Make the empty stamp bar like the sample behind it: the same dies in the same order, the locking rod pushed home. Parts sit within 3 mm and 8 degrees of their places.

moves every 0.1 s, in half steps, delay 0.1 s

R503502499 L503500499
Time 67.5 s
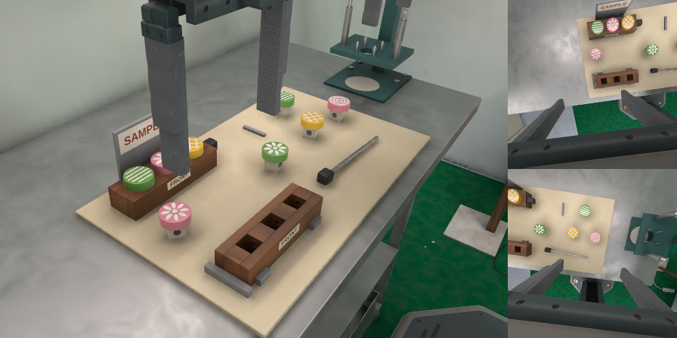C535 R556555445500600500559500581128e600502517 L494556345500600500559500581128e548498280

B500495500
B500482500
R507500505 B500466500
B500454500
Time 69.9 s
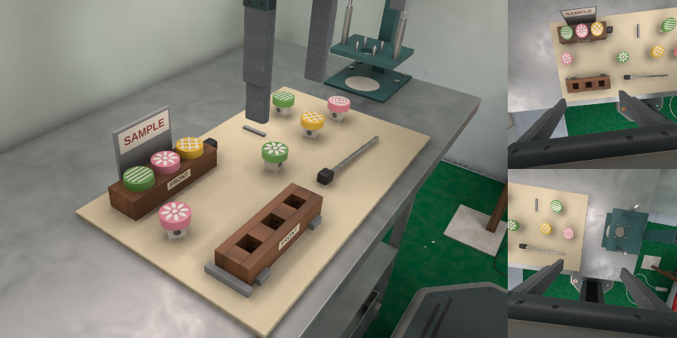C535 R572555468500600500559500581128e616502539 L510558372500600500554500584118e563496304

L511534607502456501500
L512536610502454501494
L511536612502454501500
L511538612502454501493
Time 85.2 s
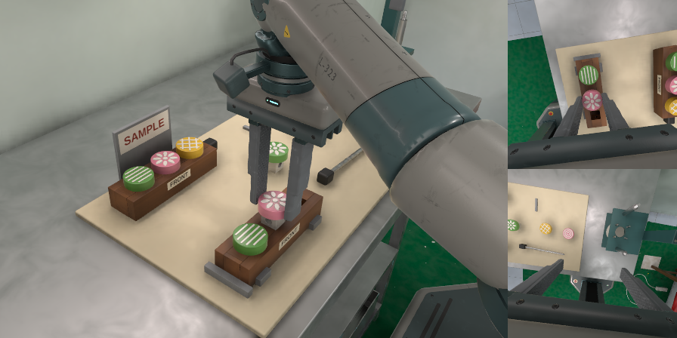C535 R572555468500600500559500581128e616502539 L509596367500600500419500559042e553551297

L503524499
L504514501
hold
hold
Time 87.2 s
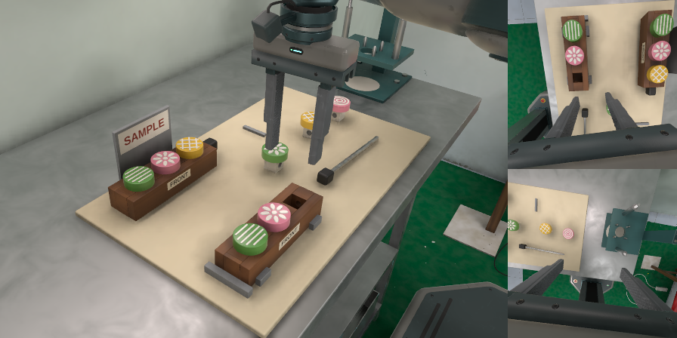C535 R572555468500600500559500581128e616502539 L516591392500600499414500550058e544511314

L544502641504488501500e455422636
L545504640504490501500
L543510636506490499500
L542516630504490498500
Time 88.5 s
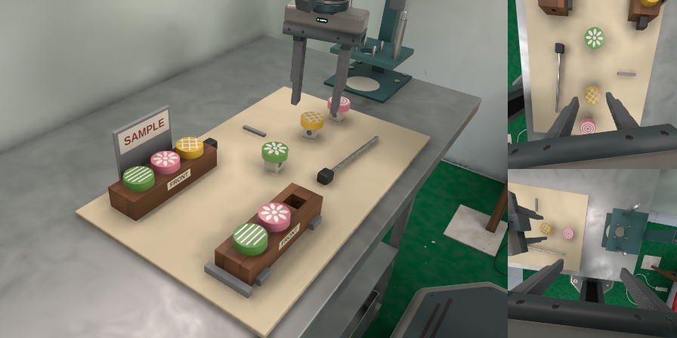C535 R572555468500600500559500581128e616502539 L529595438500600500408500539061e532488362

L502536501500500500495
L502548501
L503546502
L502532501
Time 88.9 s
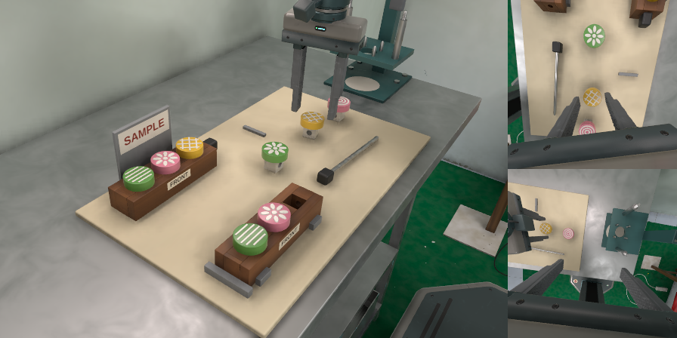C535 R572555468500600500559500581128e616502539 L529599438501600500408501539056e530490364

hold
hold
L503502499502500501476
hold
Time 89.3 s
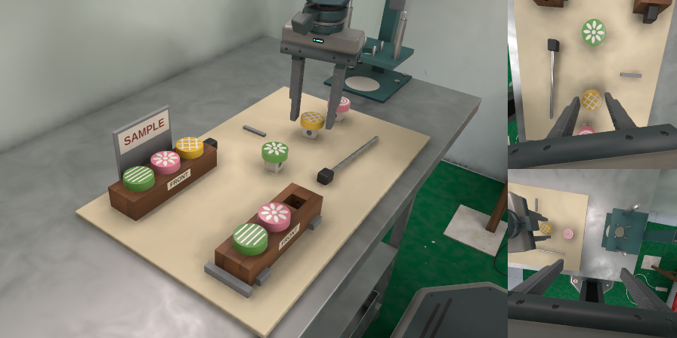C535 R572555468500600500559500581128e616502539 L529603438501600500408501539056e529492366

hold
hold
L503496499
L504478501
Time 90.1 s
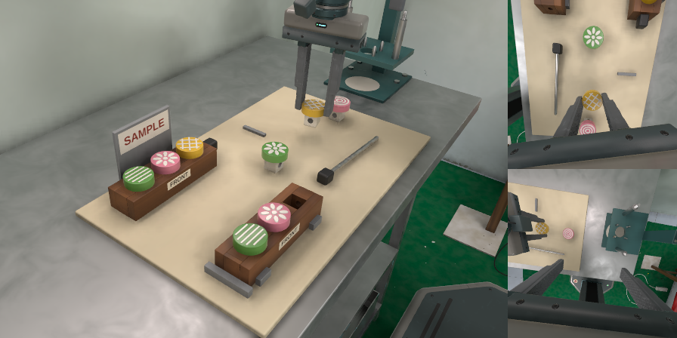C535 R572555468500600500559500581128e616502539 L529595437500600500409499541042e532489363

L483450404498512499500
L479480379498512499500
L476494369498512499500e528556364
L477500368497510501500e530572361
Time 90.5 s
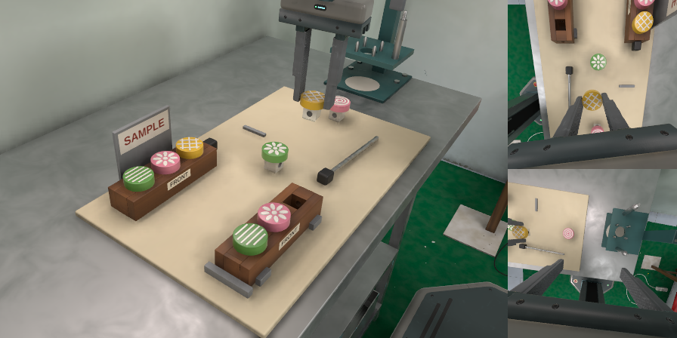C535 R572555468500600500559500581128e616502539 L526586421500600501412500547042e536490344

L477502368497510501500
L478502366497510501500
L476504365497510501500
L477506368497510501500
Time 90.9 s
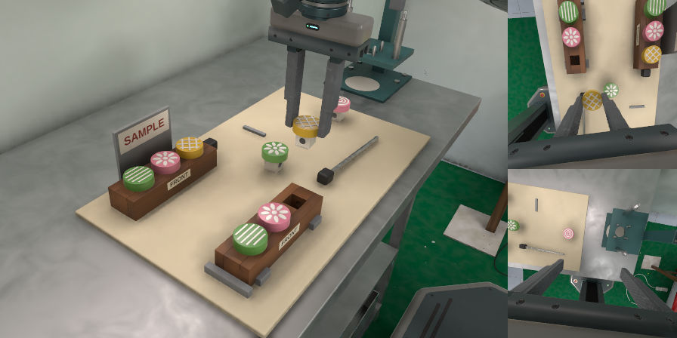C535 R572555468500600500559500581128e616502539 L521586399500600501415500552042e543504320

L479512379497510501500
L484524409497510501500
L490534440
L497530469494504501500
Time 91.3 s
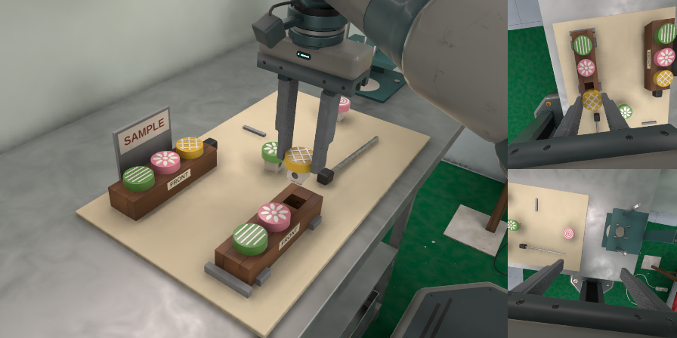C535 R572555467500600500559500581128e616502539 L518588380500600502418499557042e550527302

hold
hold
hold
hold
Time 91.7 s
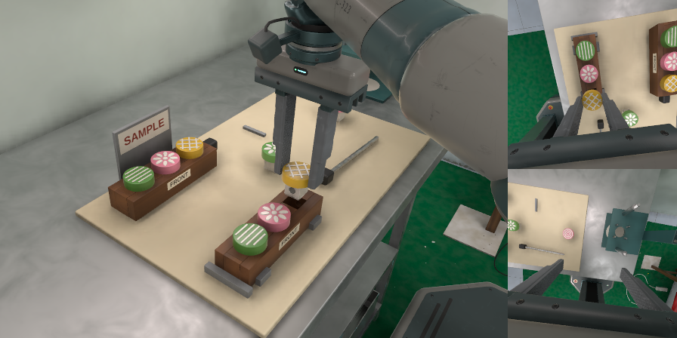C535 R572555468500600500559500581128e616502539 L517591378500600500419500558042e551532300

hold
hold
L502508501502500501500
L502514501
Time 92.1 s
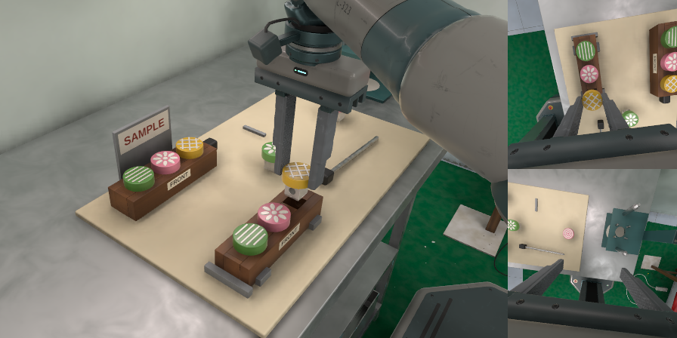C535 R572555468500600500559500581128e616502539 L517591378500600500419500558042e551532300

L502520501
L503522499
L503526499
L503530499
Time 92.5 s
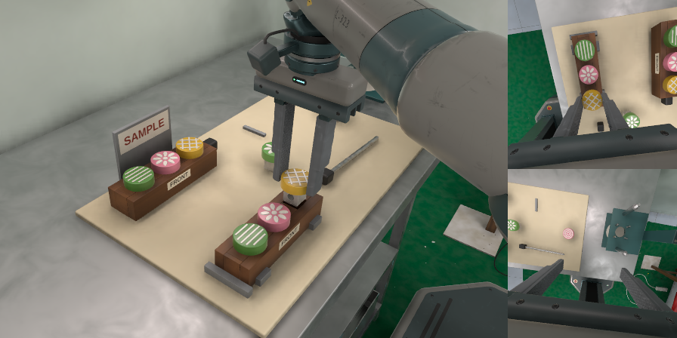C535 R572555468500600500559500581128e616502539 L517595378500600500419500558042e551534300

L503534499
L503534499
L504524501
hold
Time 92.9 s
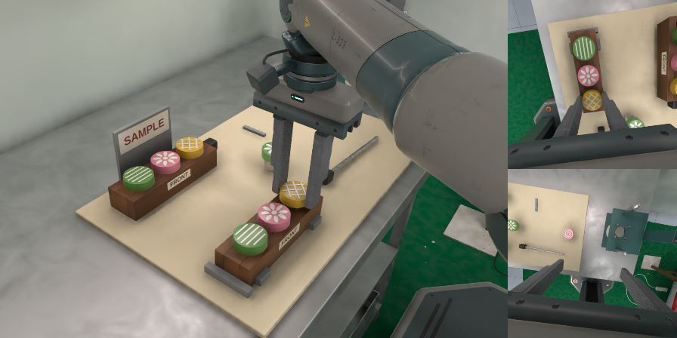C535 R572555468500600500559500581128e616502539 L517600377500600500419500558042e551537300

hold
hold
L502502501500500500516
hold
hold
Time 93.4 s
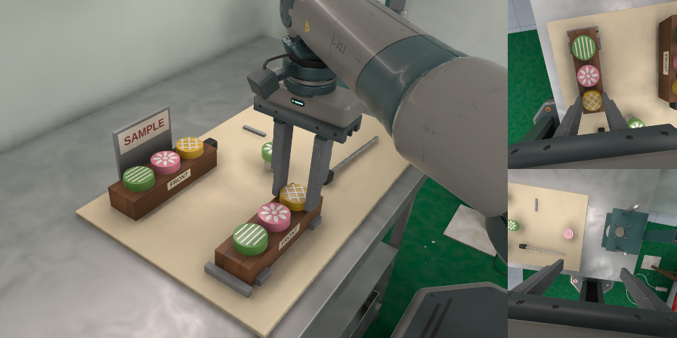C535 R572555468500600500559500581128e616502539 L517601378500600500419500558042e551537299

L503500499
L503490499
L503472499500502500500
L509454508499504502496e496462509
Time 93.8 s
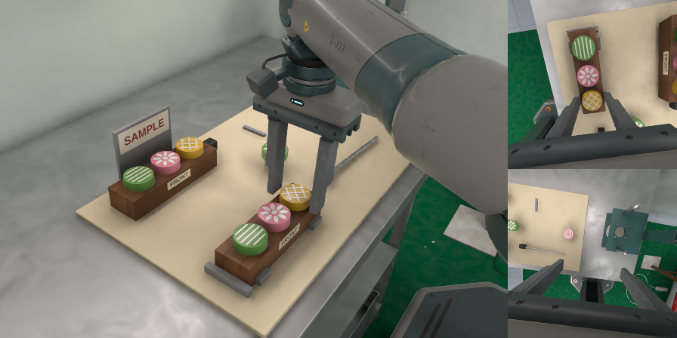C535 R572555468500600500559500581128e616502539 L517600378500600500419500558058e551537300

L520444528e490428522
L535452551496506502494e481398538
L548472574
L557496590497506501494
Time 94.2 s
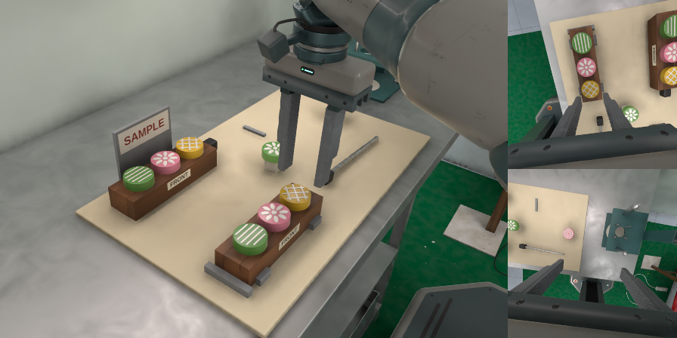C535 R572555468500600500559500581128e616502539 L520592383499600499420500561048e549527302

L558516593499506502500
L553526582499506502500
L545530565
L533524544
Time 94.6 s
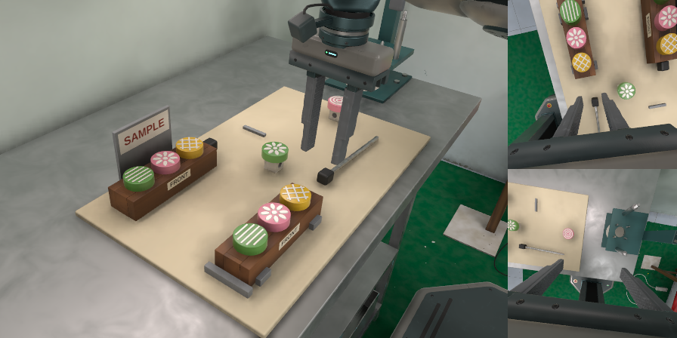C535 R572555468500600500559500581128e616502539 L529594397497600497422500563042e543508316

L517516524503502499500
L508508510503502499497
L503502502
hold
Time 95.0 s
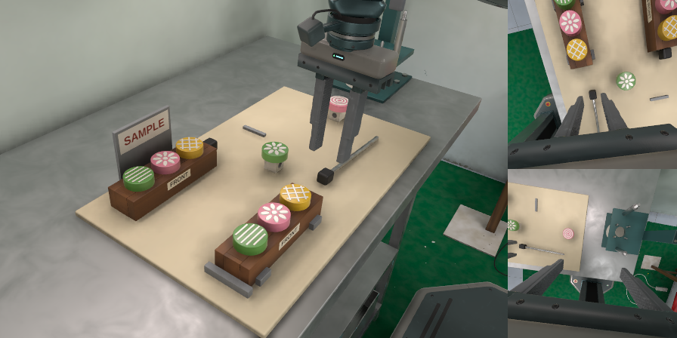C535 R572555468500600500559500581128e616502539 L532596401498600497423500564039e541503323

hold
hold
hold
hold
L504520501e491510506
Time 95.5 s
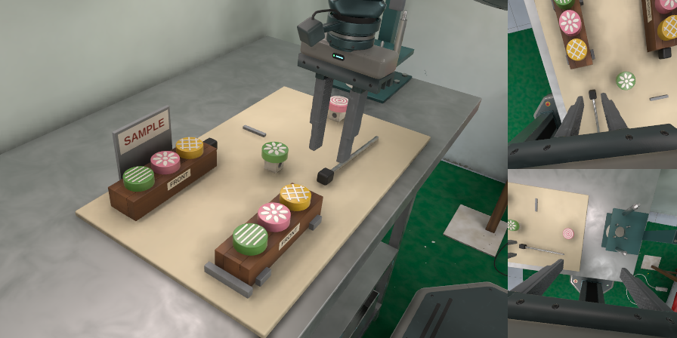C535 R572555468500600500559500581128e616502539 L532596402498600498423500564039e541504323

L503538502500498500497e485514511
L502554501e481518514
L502558501e481518514
L503554499e484518513
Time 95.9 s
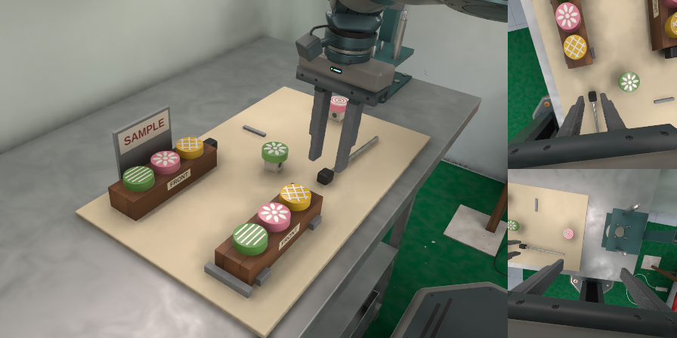C535 R572555468500600500559500581128e616502539 L531602402498600497423500563036e539505324

L503546499e486516510
L503530499
L503516499500500500497
hold
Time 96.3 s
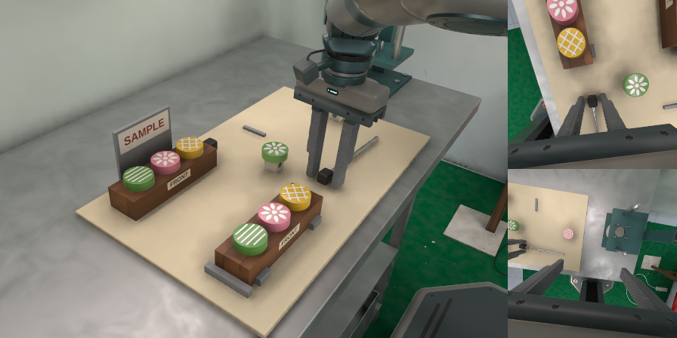C535 R572555468500600500559500581128e616502539 L531609402498600497423500563034e536508326

L503502499500500500476
hold
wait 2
L503498499
L503486502503500499500
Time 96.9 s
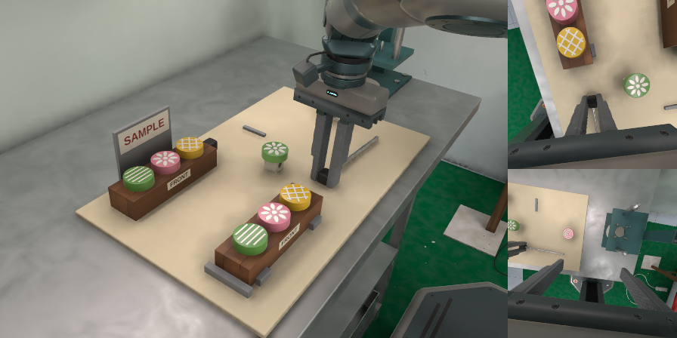C535 R572555468500600500559500581128e616502539 L531610402498600497423500563019e536508326

L507474505505502496500
L507474507505514496500
L509482508502530497500
L510492510501540498500
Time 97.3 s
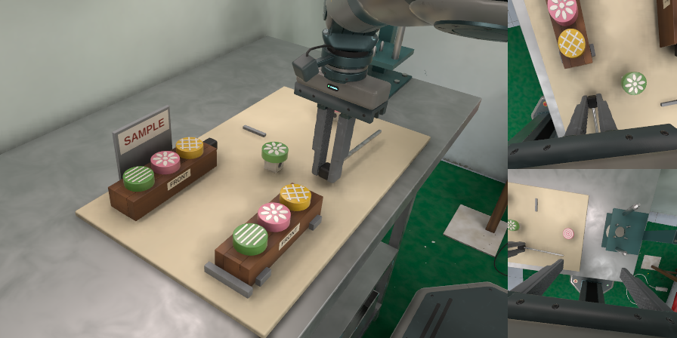C535 R572555468500600500559500581128e616502539 L532607402499600499423500564019e538508324

L511496512500546500500
L513498513500546500500
L513500513500548500500e492500512
L515502513501548498500
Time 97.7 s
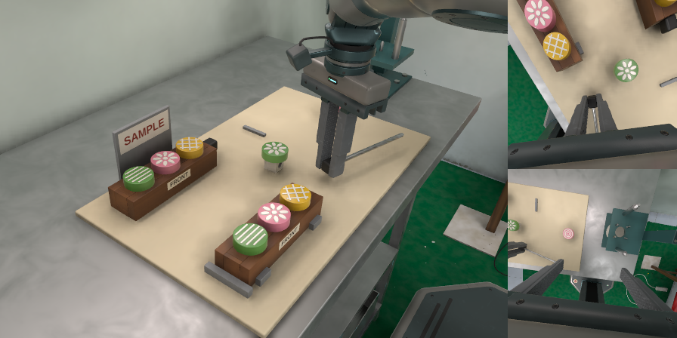C535 R572555468500600500559500581128e616502539 L533606404500600500443500582019e537507325

L514502512501548498500
L514500512500546500500
L513500513500546500500
L513502513500548500500
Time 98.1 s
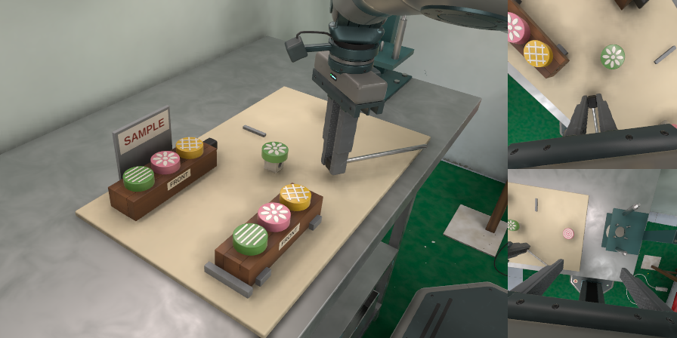C535 R572555468500600500559500581128e616502539 L535606406500600500467500595019e536507327

L513502513500548500500
L513500513500548500500
L514500512500546500500
L515500513500546500500e491500513
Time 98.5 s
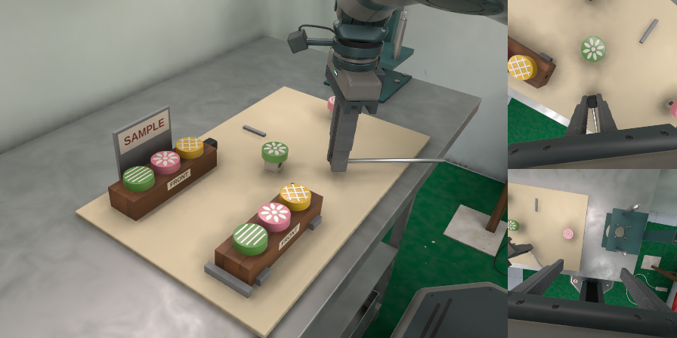C535 R572555468500600500559500581128e616502539 L537606408500600500495500600019e535506330

L515502513500548500500
L514502512500548500500
L513500513501548498500
L513500513501546498500
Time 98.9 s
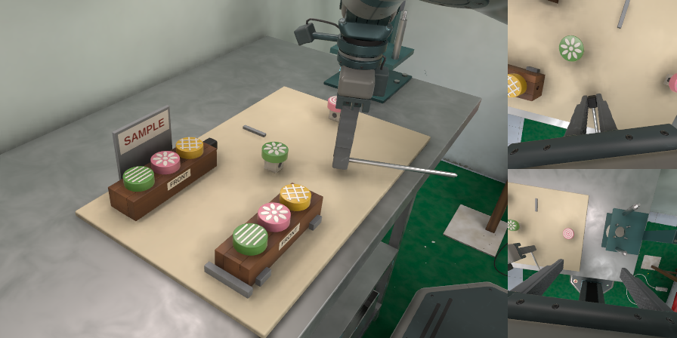C535 R572555468500600500559500581128e616502539 L539606410500600500523500597019e533505333

L513502513500546500500
L514502512500548500500
L514500512500548500500
L513500513500548500500
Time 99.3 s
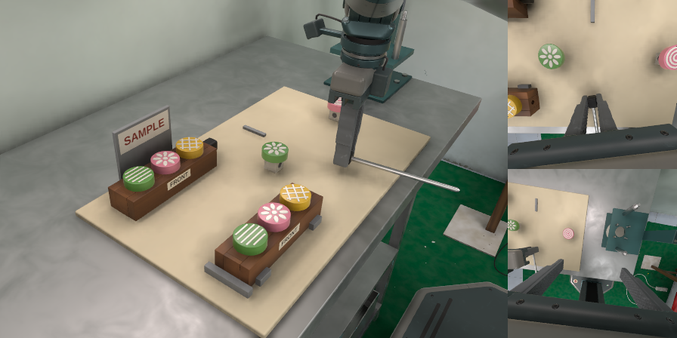C535 R572555468500600500559500581128e616502539 L541606412500600500549500587019e532504335

L513500513500546500500e491500516
L514502515500548500500
L515502513500548500500
L514502512500548500500
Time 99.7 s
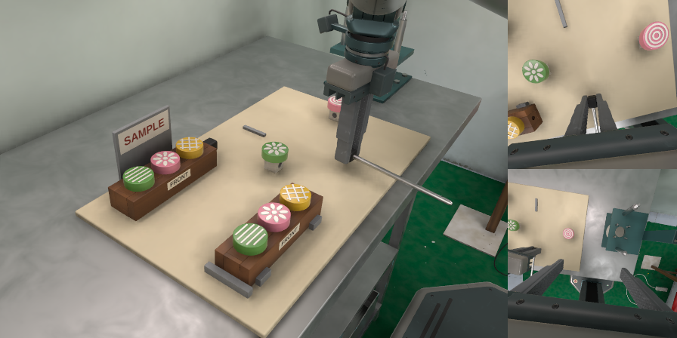C535 R572555468500600500559500581128e616502539 L542606414500600500571500570019e531504338

L514500512500546500500
L514500512500546500500
L513500513500546500500
L513502513500548500500e493502517
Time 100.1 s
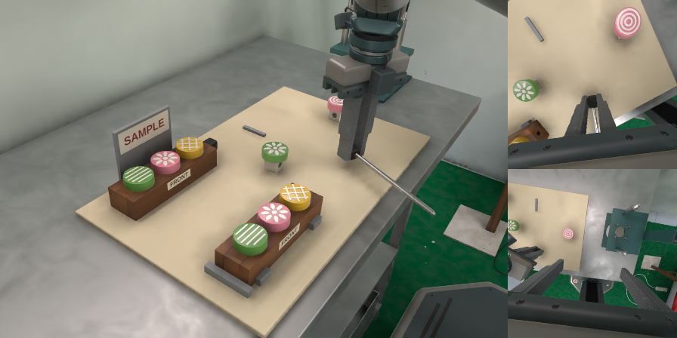C535 R572555468500600500559500581128e616502539 L544606416500600500588500548019e530503341

L513502513500548500500
L514502512500548500500
L514500512500548500500
L514500512500548500500
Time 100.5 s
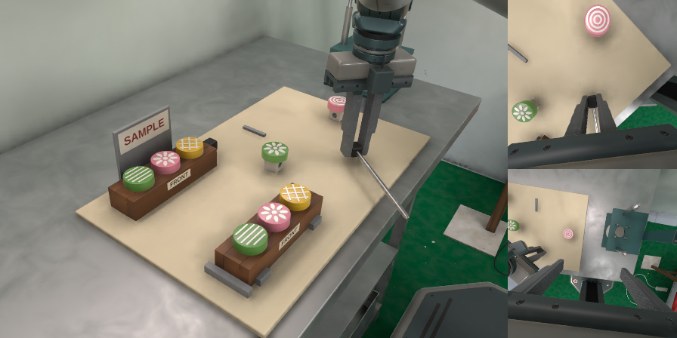C535 R572555468500600500559500581128e616502539 L546606419500600500598500522019e529503344

L513500513500548500500
L513502513500546500500
L513502513500544500500e493502517
L510502510500532500500
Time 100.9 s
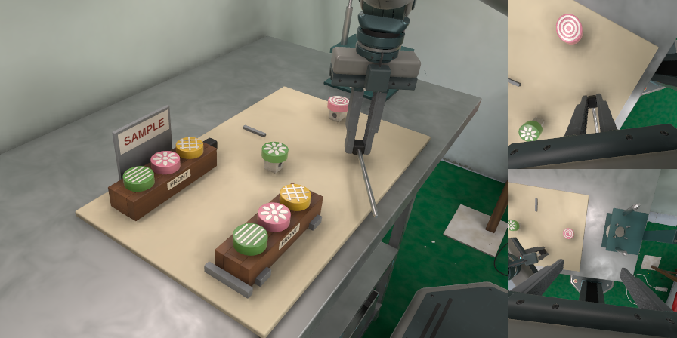C535 R572555468500600500559500581128e616502539 L548606420500600500600500497019e529502347

L507500505
hold
hold
hold
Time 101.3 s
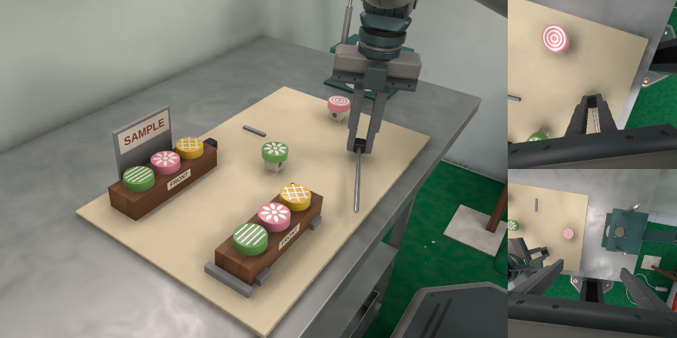C535 R572555468500600500559500581128e616502539 L549607422500600500598500480019e528503348

L507502505500516500500
L510502510500530500500
L514502512499542502500
L513500513499546502500
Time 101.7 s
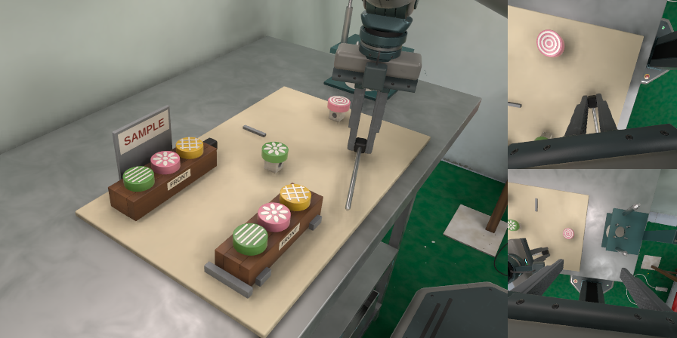C535 R572555468500600500559500581128e616502539 L549607423500600500595500470019e528503349

L514500512500548500500
L512502511500546500500
L510502507500532500500e494504508
hold
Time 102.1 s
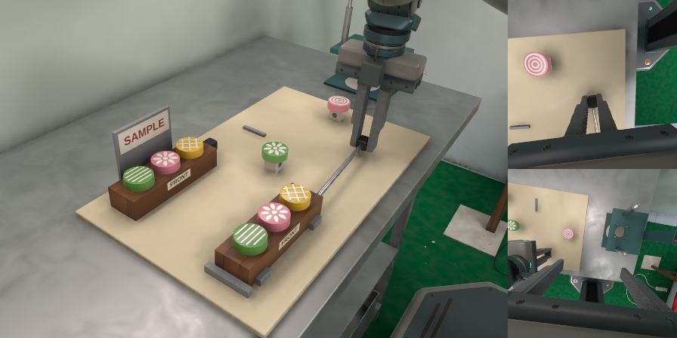C535 R572555468500600500559500581128e616502539 L551607425500600500584500445019e527501353

hold
hold
hold
L501500498
L498500496
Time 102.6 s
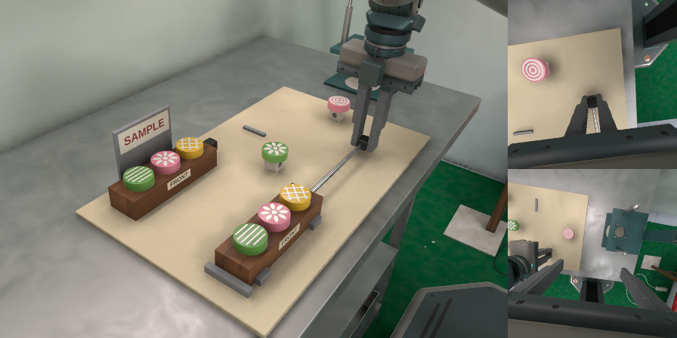C535 R572555468500600500559500581128e616502539 L551607425500600500581500442019e527502353

L496500492
L492500490
L493500488
L493500488
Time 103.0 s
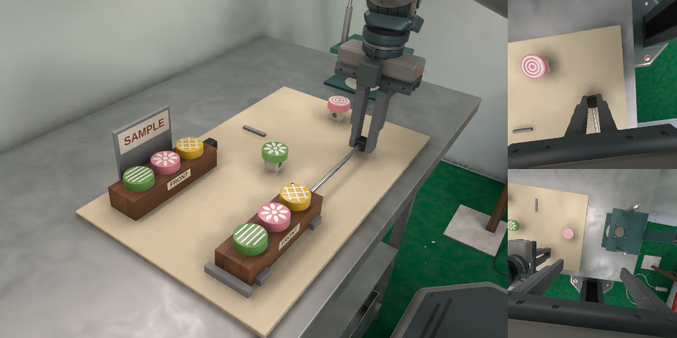C535 R572555468500600500559500581128e616502539 L550607424500600500581500442019e527503352

L493500488
L493500488
L494500491
hold
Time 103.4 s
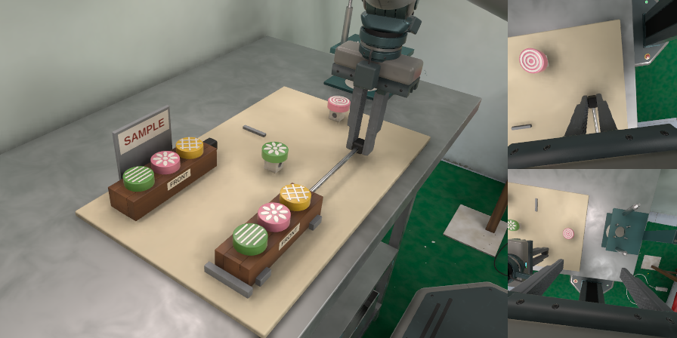C535 R572555468500600500559500581128e616502539 L549607422500600500581500442019e528504348

hold
L503500499
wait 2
L491502484
L479502466
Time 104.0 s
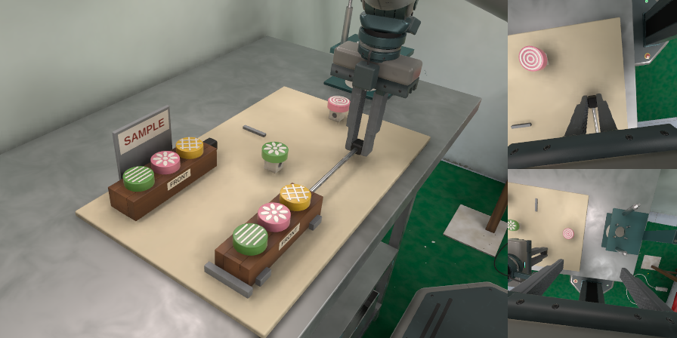C535 R572555468500600500559500581128e616502539 L548607421500600500581500442019e528504347

L466500447
L456500436e524544408
L450500427
L449502426
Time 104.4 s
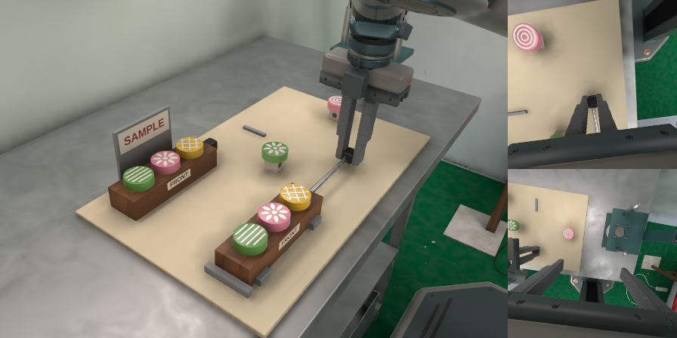C535 R572555468500600500559500581128e616502539 L542607412500600501581500442019e531508336

L448500423
L450500424
L450502424
L450502427
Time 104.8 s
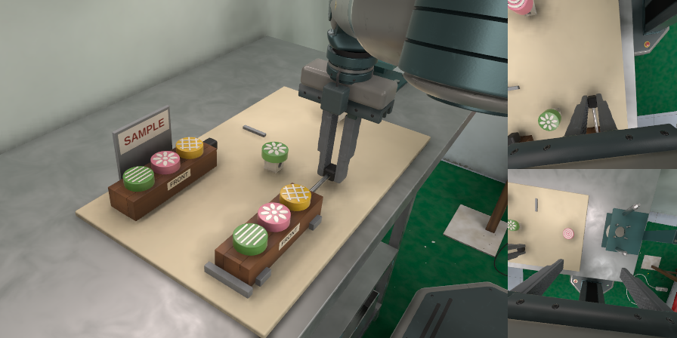C535 R572555468500600500559500581128e616502539 L533607400500600501581500442019e537518319

L458500437
L466500450
L476500464
L484500477
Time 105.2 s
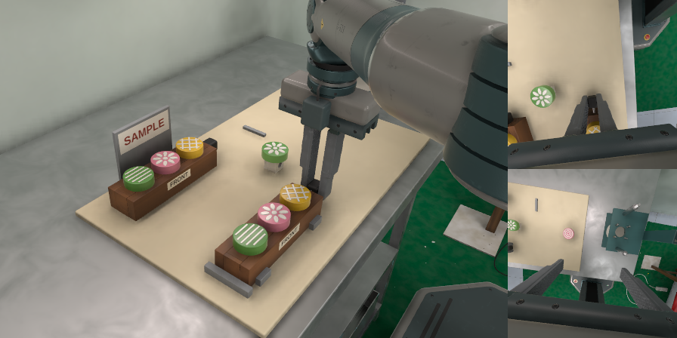C535 R572555468500600500559500581128e616502539 L526607390500600501581500442019e544528308

L492500487
hold
hold
hold
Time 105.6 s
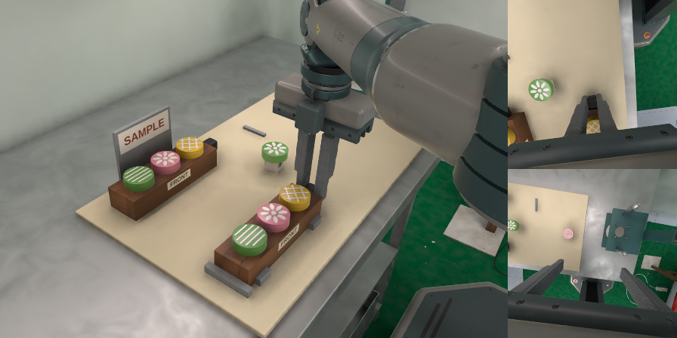C535 R572555468500600500559500581128e616502539 L524607387500600500581500442019e545531305

hold
L501502498499500502510
L503502499499500502517
hold
L505496503500500500505
